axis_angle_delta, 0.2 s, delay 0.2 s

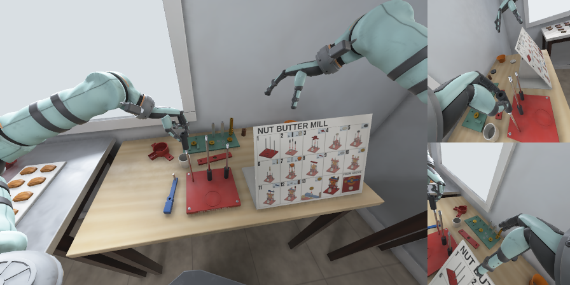R 581 -66 1183, -24 31 -92, 74 67 3, 81, tips 13 -10 103, 18 89 104, 3 90 105. L 445 203 1100, -18 -38 -91, -88 48 -2, 5, tips 13 -28 104, 13 -53 105, 6 -38 52. Base. Head 14 35. Camera 146 22 1374, 72 20 -67, 24 -97 -3

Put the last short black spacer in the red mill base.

right position: 0.0 0.0 0.0; rotation: 0.55 0.83 0.07 0.1; thumb: 0.0 0.0 0.0; index: 0.0 0.0 0.0; middle: 0.0 0.0 0.0
left position: -0.1 0.0 -0.9; rotation: 0.29 0.93 0.24 0.1; gripper: 0.0; thumb: 0.3 -2.1 -0.9; index: 0.3 2.0 -0.8; middle: 0.0 0.0 0.1
head: 0.1 0.0
